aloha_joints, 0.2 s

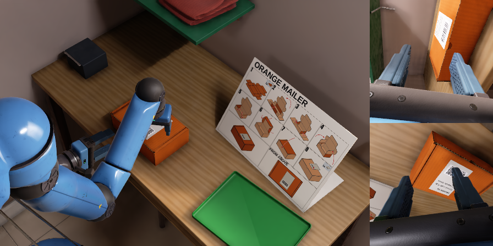R joints -20 16 104 4 -109 -18, 520 -38 194, 16 13 -98, -64 77 0, 60. L joints -55 -25 102 93 53 8, 406 64 136, 98 0 -17, -17 0 -98, 60. Torso joints 710. Base. Camera -46 -781 1381, 42 46 -78, 74 -68 0
[-0.956, -0.431, 1.785, 1.630, 0.933, 0.142, 0.64, -0.350, 0.285, 1.808, 0.074, -1.898, -0.315, 0.63, 0.710, 0.000, 0.000, 0.000]

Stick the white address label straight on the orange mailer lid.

done
